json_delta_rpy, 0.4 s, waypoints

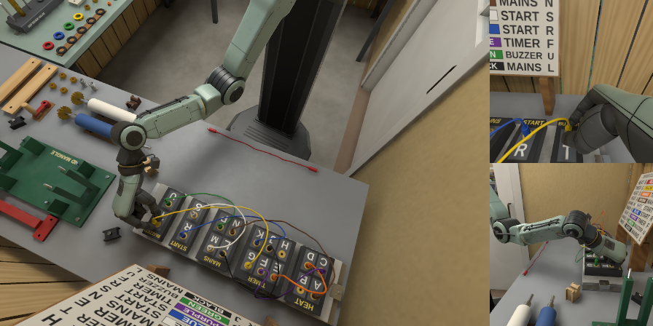R 790 -43 92, 8 54 -84, 99 -14 0, 1, tips 19 41 149, 22 69 151, 8 54 76, -13 51 68. Base. Camera 789 249 852, -36 -19 -91, -50 86 2

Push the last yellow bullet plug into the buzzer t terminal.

{"arm": {"position": {"x": -0.1, "y": 0.6, "z": -6.9}, "rotation": {"roll": -0.2, "pitch": 0.3, "yaw": 0.0}, "grip": 0.00, "thumb": {"thumb_x": 5.1, "thumb_y": 42.6, "thumb_z": -20.3}, "index": {"index_x": 8.8, "index_y": -41.0, "index_z": -22.9}, "middle": {"middle_x": 0.1, "middle_y": 0.0, "middle_z": 0.8}, "ring": {"ring_x": -0.5, "ring_y": 0.0, "ring_z": 0.5}}, "base": {"forward": 0.1, "left": 0.0, "turn_left": 0.0}}
